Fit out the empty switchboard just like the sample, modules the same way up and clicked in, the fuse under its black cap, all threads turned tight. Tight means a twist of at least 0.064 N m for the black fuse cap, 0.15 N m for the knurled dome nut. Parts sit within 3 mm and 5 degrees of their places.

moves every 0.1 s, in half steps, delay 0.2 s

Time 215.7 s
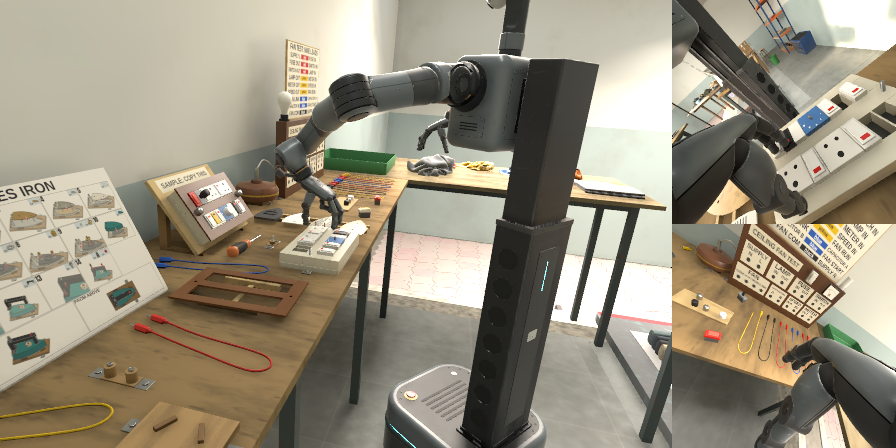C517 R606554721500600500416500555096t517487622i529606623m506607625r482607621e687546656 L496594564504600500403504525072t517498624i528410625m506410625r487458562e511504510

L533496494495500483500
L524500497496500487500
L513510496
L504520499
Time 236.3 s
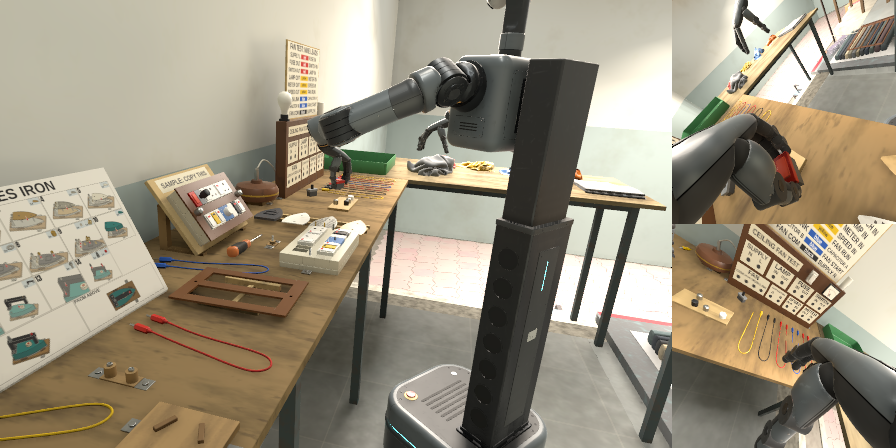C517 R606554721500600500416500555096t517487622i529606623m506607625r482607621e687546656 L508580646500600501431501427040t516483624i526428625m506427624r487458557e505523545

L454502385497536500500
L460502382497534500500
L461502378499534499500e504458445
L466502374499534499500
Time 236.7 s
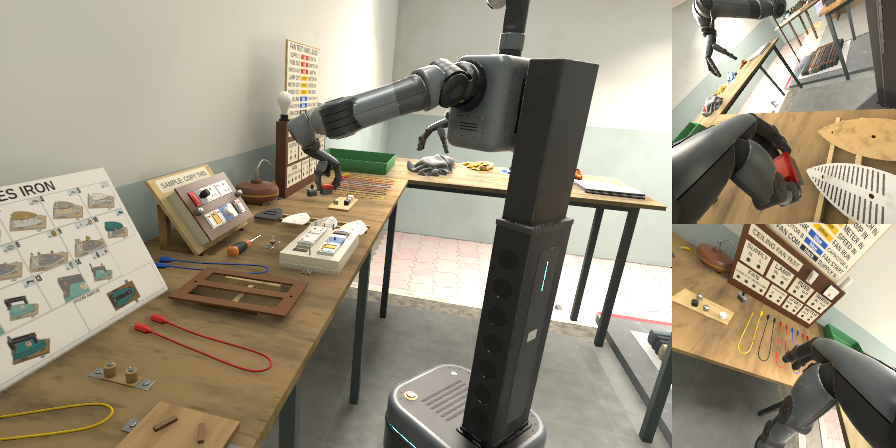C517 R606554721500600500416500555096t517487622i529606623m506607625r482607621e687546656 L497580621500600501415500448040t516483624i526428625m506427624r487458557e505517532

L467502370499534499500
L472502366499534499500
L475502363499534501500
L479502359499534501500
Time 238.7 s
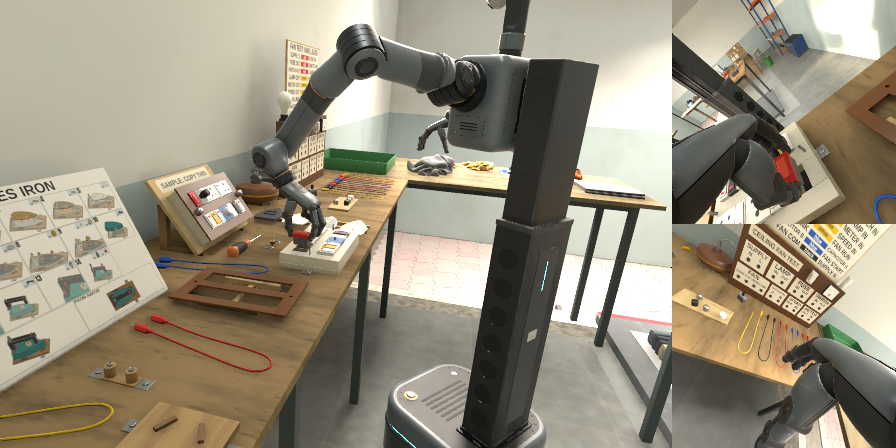C517 R606554721500600500416500555096t517487622i529606623m506607625r482607621e687546656 L485592526501600501403500525040t517483624i526428625m506427625r486457557e514480506

L500510500494496500500
L499514501494496500500
L499514501
L497508500499500501500
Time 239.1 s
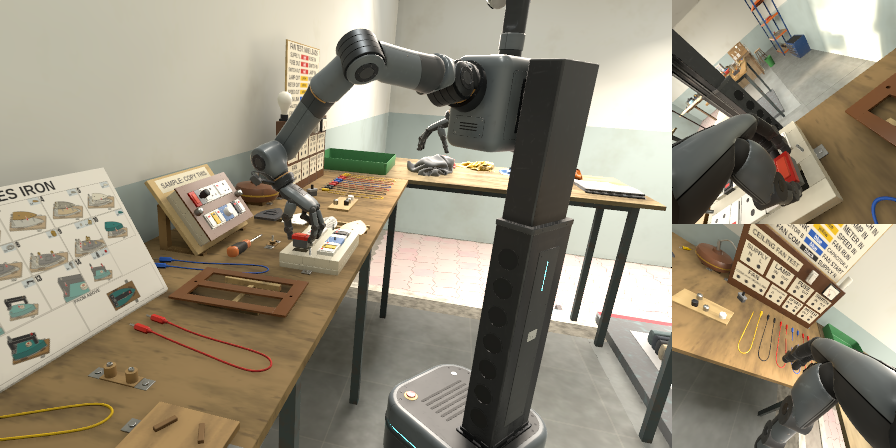C517 R606554721500600500416500555096t517487622i529606623m506607625r482607621e687546656 L485594525501600498403501523040t517483624i526427625m506427625r486457556e514482506

hold
hold
L501502501
L500504500
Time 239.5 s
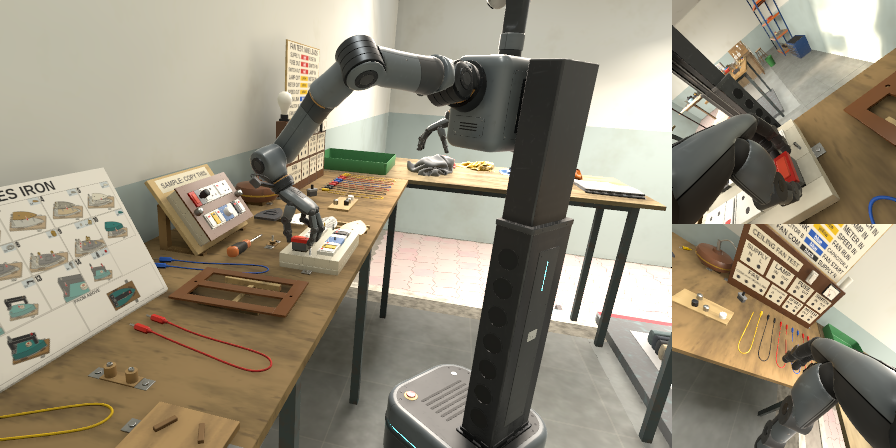C517 R606554721500600500416500555096t517487622i529606623m506607625r482607621e687546656 L484595525501600497403501523040t517483624i526427625m506427625r486457556e514485505

L500506500
L500510500
L500510500
L500506500
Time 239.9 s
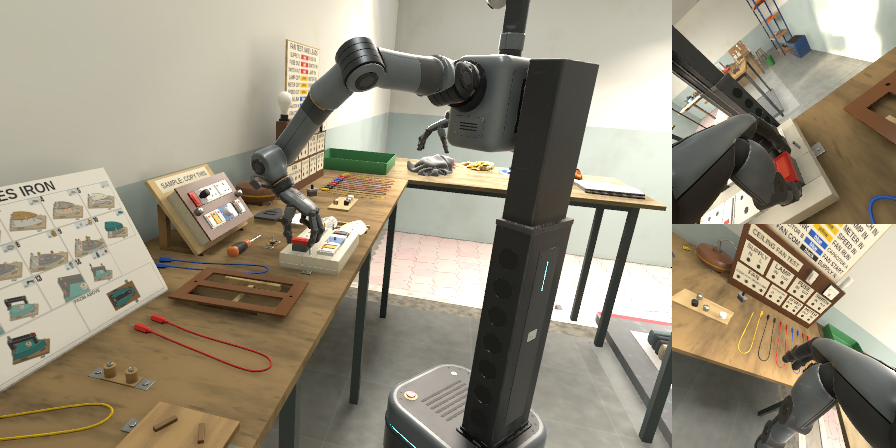C517 R606554721500600500416500555096t517487622i529606623m506607625r482607621e687546656 L484596525500600497403501523040t517483624i526427625m506427625r486457556e514486505

hold
hold
L501498499
L501494499
L500488500
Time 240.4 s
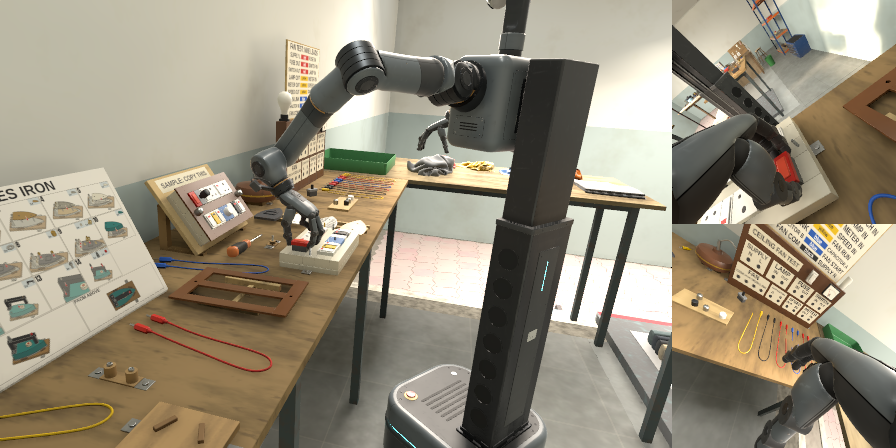C517 R606554721500600500416500555096t517487622i529606623m506607625r482607621e687546656 L484597526500600497403501523040t517483624i526427625m506427625r486457556e514488504

L500484500
L500486500
L500492500
L500496500
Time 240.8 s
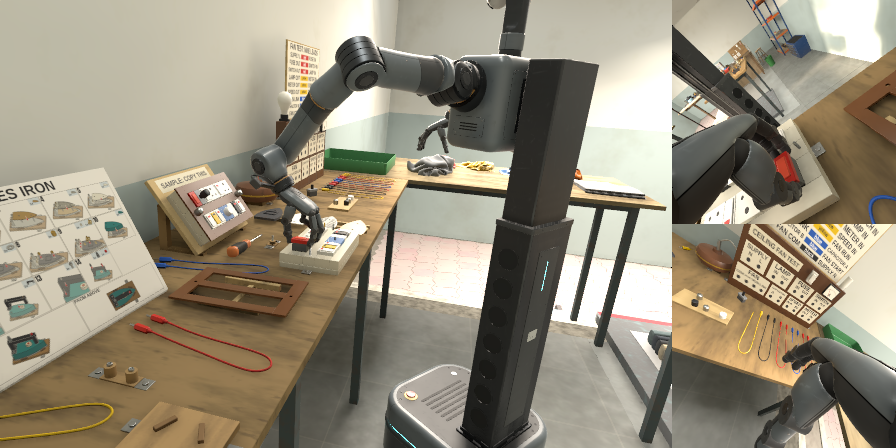C517 R606554721500600500416500555096t517487622i529606623m506607625r482607621e687546656 L484595525500600497403501523040t517483624i526427625m506427625r486457556e514485505

hold
Lt501481496
hold
hold
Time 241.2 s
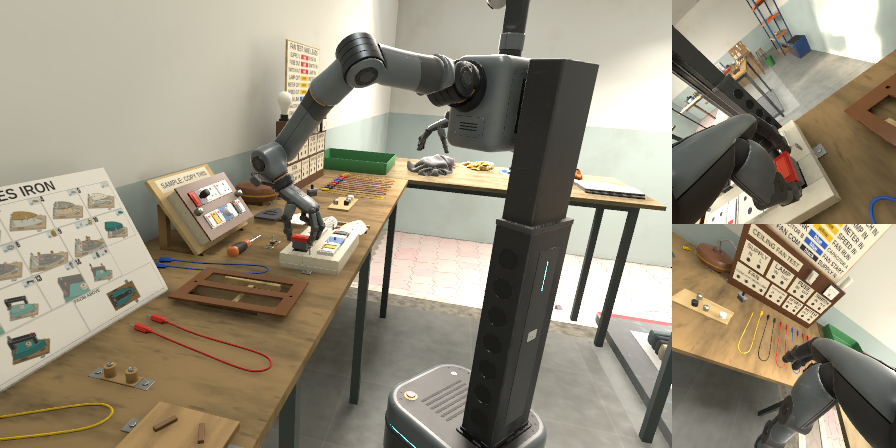C517 R606554721500600500416500555096t517487622i529606623m506607625r482607621e687546656 L484594525500600497403501523040t517483624i526427625m506427625r486457556e514484505

L500500500494498500500
L499500501489500502500
L500500503477502505500
L503500506467500506500
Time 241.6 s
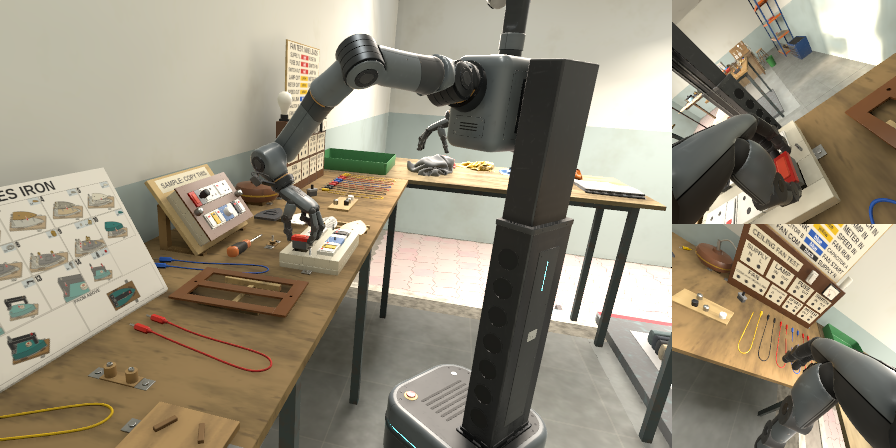C517 R606554721500600500416500555096t517487622i529606623m506607625r482607621e687546656 L484594525500600494402502522040t517483623i526428625m506427625r486457556e514485505

L503502506461500508500
L500502506460502510500
L500502506464502508500
L501504504473500506500
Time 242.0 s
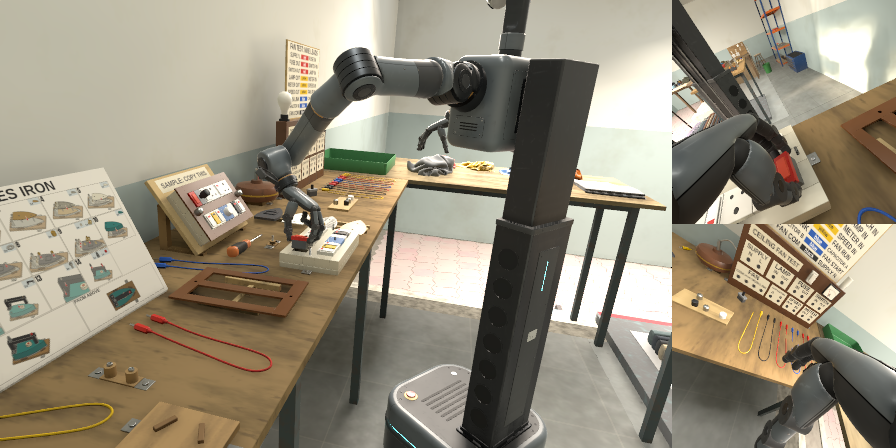C517 R606554721500600500416500555096t517487622i529606623m506607625r482607621e687546656 L484594525495595469403502523040t517483623i526428625m506427625r486457556e513491506

L501506501484500504500
L501506501491500502500
L503504500
hold
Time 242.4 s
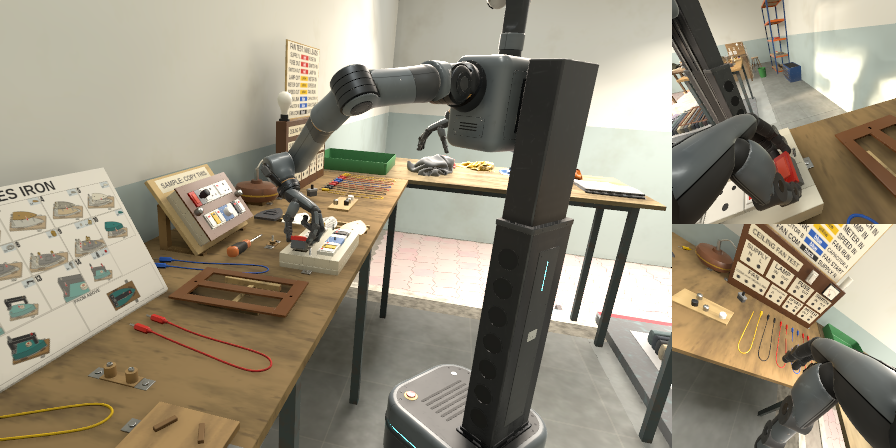C517 R606554721500600500416500555096t517487622i529606623m506607625r482607621e687546656 L484595526491588453403503523040t517483623i526428625m506427625r486457556e512500508

hold
L499498499507500499500
L499498496517500495500
L500498494531498493500
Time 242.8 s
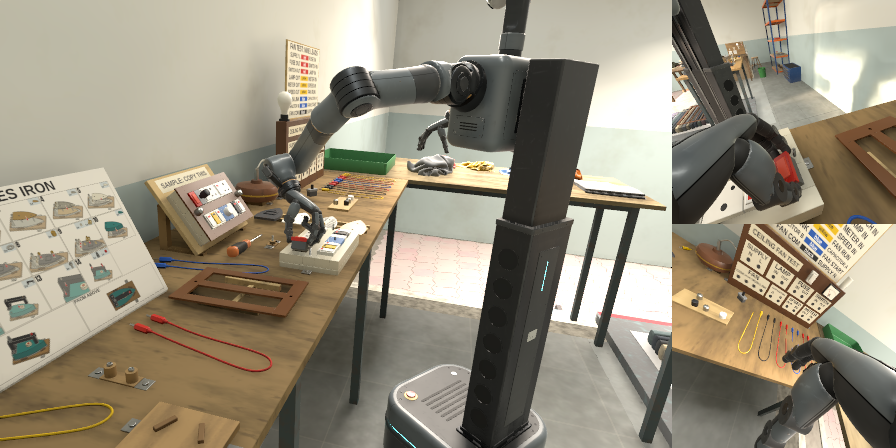C517 R606554721500600500416500555096t517487622i529606623m506607625r482607621e687546656 L484595526491588453403502523040t517483623i526428625m506427625r486457556e512501508

L500498494543498490500
L499498493547500492500
L499498493544500492500
L499498496533498494500
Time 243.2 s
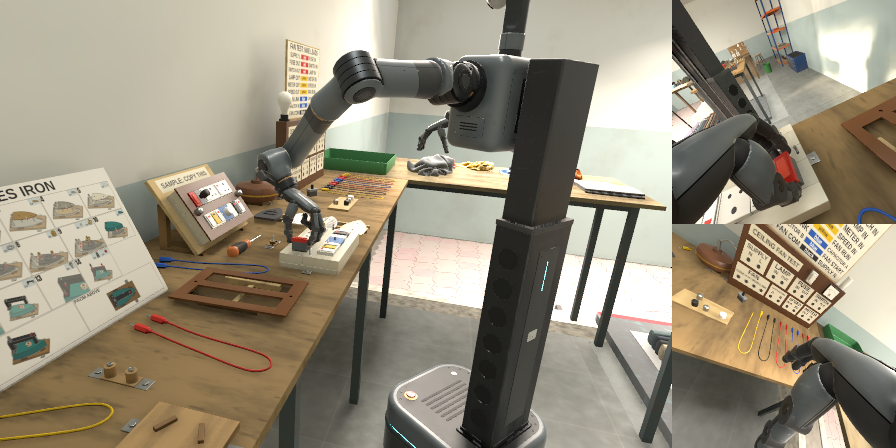C517 R606554721500600500416500555096t517487622i529606623m506607625r482607621e687546656 L484595525497597477403502522040t517483623i526428625m506427625r486457556e513493505

L499498499520498495500
R501500501 L499498501509500498500
hold
hold
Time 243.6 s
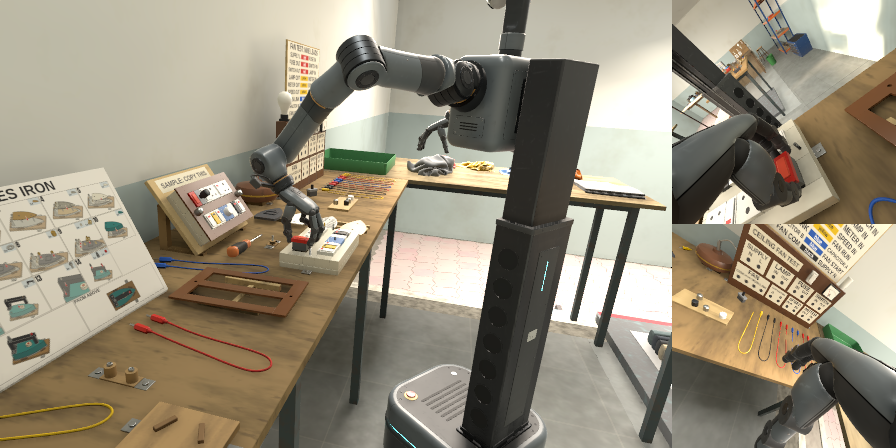C517 R606554721500600500416500555096t517487622i529606623m506607625r482607621e687546656 L484595525501600498402501522040t517483623i526428625m506427625r486457556e514485505

R500500500 L501500499
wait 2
L501500499
L501500499500502497500
hold
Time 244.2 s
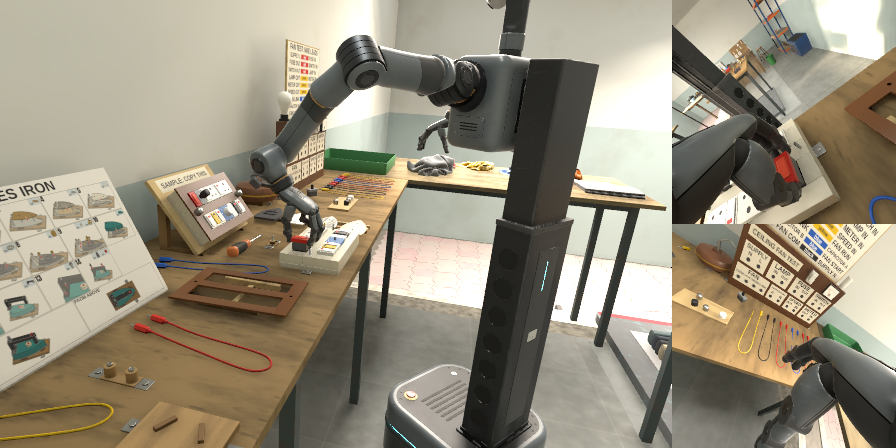C517 R606554721500600500416500555096t517487622i529606623m506607625r482607621e687546656 L484595525501600499402501522040t517483623i526428625m506427625r486457556e514485505

hold
L500502500
L500504500
L500506500
